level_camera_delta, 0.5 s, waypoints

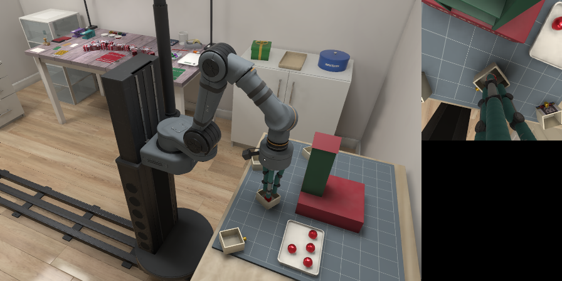R 202 743 692, 1 100 0, 65 -1 -76, 20. Base. Camera 804, 0 61 79, 100 0 0

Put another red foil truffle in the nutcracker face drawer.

R518470410500475500515
